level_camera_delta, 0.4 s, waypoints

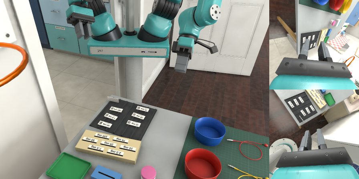R -197 308 790, 20 71 -67, -71 -37 -60, 20. L 168 395 679, -24 76 -61, -26 -65 -71, 30. Camera 1332, 0 59 81, 100 0 0

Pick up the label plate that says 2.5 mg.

R542513455483465521500 L465514506487542480500
